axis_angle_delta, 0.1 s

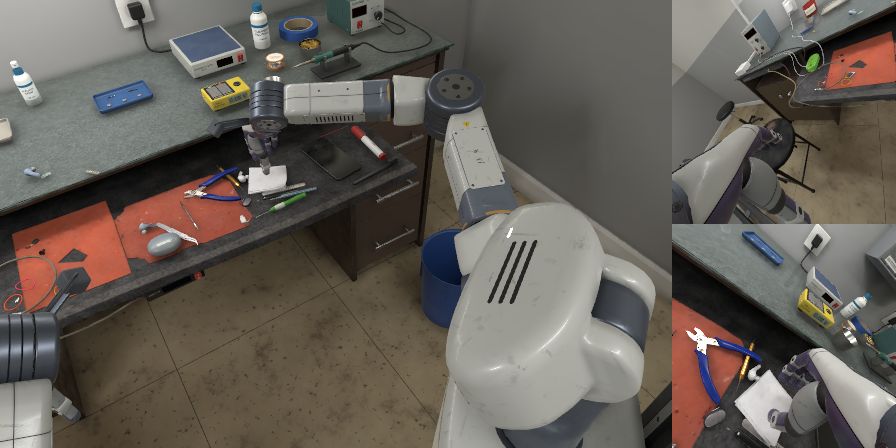R 581 -545 816, -1 0 -100, 63 -77 -1, 42, tips 15 18 124, 21 75 125, 4 76 125, -12 76 121, -27 78 109. L 635 75 906, 0 0 -100, -100 0 0, 96, tips 15 12 123, 21 -106 124, 4 -106 125, -13 -107 122, -28 -104 102. Base. Camera 161 234 1503, 22 -66 -72, -96 -27 -5

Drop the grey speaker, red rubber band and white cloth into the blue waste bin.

right position: 0.1 -0.1 -2.2; rotation: 0.05 -0.97 0.24 0.5; gripper: 4.2; thumb: 0.0 0.0 0.0; index: 0.0 0.0 0.0; middle: 0.0 0.0 0.0; ring: 0.0 -0.1 0.0; little: 0.0 0.0 0.0
left position: -0.1 0.0 0.0
base: 0.0 0.0 0.0
